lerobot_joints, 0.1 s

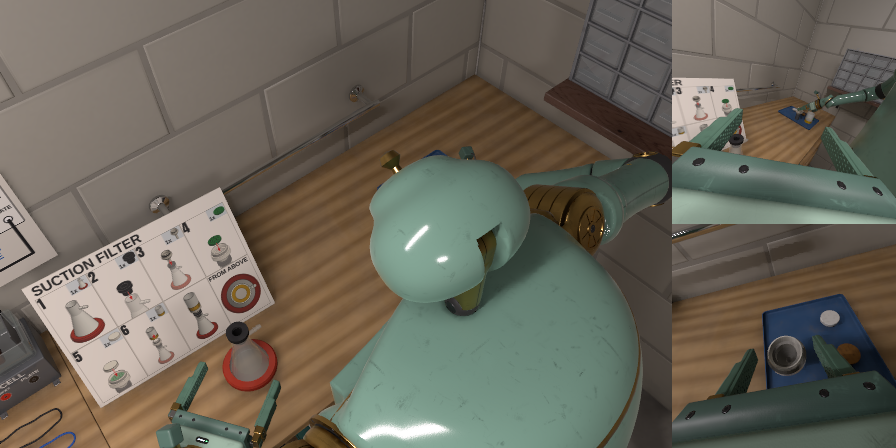R joints -26 67 -7 105 3 -30 -95, 406 -501 107, 78 -14 -61, -17 -99 1, 77. L joints -31 38 18 142 -83 57 -78, 290 176 341, 43 -90 -7, -90 -43 3, 110. Torso joints 430. Camera -132 327 1187, 47 -43 -77, -73 -68 -7
{"right_j1.pos": -26.3, "right_j2.pos": 67.1, "right_j3.pos": -6.9, "right_j4.pos": 105.0, "right_j5.pos": 2.9, "right_j6.pos": -29.9, "right_j7.pos": -95.0, "right_grip.pos": 70, "left_j1.pos": -31.1, "left_j2.pos": 37.7, "left_j3.pos": 18.5, "left_j4.pos": 141.8, "left_j5.pos": -82.7, "left_j6.pos": 56.6, "left_j7.pos": -77.7, "left_grip.pos": 100, "t1.pos": 429.5}

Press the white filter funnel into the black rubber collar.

{"right_j1.pos": -21.5, "right_j2.pos": 64.4, "right_j3.pos": -11.1, "right_j4.pos": 101.1, "right_j5.pos": 1.3, "right_j6.pos": -28.1, "right_j7.pos": -96.8, "right_grip.pos": 70, "left_j1.pos": -31.1, "left_j2.pos": 37.7, "left_j3.pos": 18.5, "left_j4.pos": 141.8, "left_j5.pos": -82.7, "left_j6.pos": 56.6, "left_j7.pos": -77.7, "left_grip.pos": 100, "t1.pos": 429.5}
